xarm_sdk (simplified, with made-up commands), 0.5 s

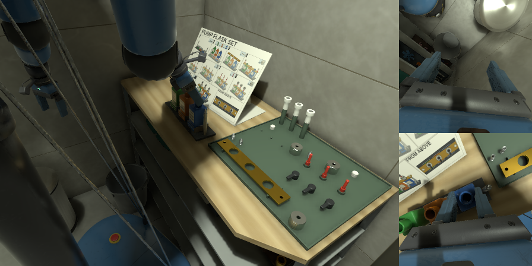R 469 18 856, 42 -30 -86, -58 -81 0, 38. L 144 510 744, 0 0 -100, -30 95 0, 94. Base. Camera -111 -480 1290, 61 51 -61, 66 -75 2
right.set_servo_cartesian([468.6, 18.1, 856.1, -179.9, -30.8, -35.4])
right.set_gripper_position(346)
left.set_servo_cartesian([143.6, 510.2, 743.7, -180.0, 0.0, -162.6])
left.set_gripper_position(850)
base.move(0.0, 0.0, 0.0)

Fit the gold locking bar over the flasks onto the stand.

right.set_servo_cartesian([467.0, 11.8, 886.3, -180.3, -29.8, -36.8])
right.set_gripper_position(581)
